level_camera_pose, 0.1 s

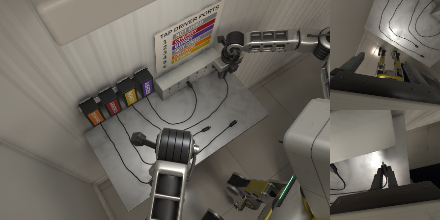R 247 903 557, 1 100 -1, 85 0 53, 14. L 18 642 117, 0 100 0, 63 0 78, 110. Base. Camera 967, 0 92 40, 100 0 0
R562726389501600499585500553014 L505660279500600500563500578110 B500500500

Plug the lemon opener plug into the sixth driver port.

R559727393500600500584500555000
